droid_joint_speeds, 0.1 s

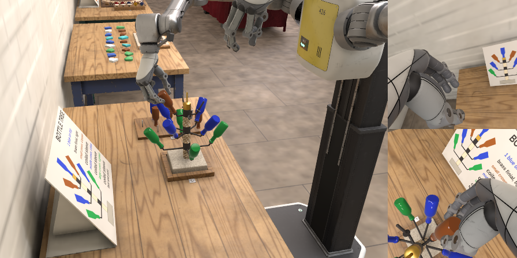R joints 89 36 -85 85 101 -62 37, 655 7 1060, -50 -2 -86, 73 53 -44, 26, tips 15 28 134, 27 69 135, 6 71 135, -12 46 60. L joints 104 102 -75 110 -90 80 -119, 529 384 1345, 7 -16 -98, -91 -42 0, 39, tips 14 -23 134, 26 -78 136, 7 -78 136, -11 -43 71. Torso joints 816. Base. Camera 825 1168 1577, -20 -85 -48, -97 22 1

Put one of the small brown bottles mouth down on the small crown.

[0.00, 0.00, 0.00, 0.00, 0.00, 0.00, 0.00, 0.89, 0.000, 0.000, 0.000, 0.000, 0.000, 0.000, 0.000, 0.000, 0.000, 0.000, 0.000, 0.000, 0.00, 0.00, 0.00, 0.00, 0.00, 0.00, 0.00, 0.62, 0.000, 0.000, 0.000, 0.000, 0.000, 0.000, 0.000, 0.000, 0.000, 0.000, 0.000, 0.000, 0.000, 0.000, 0.000, 0.00]
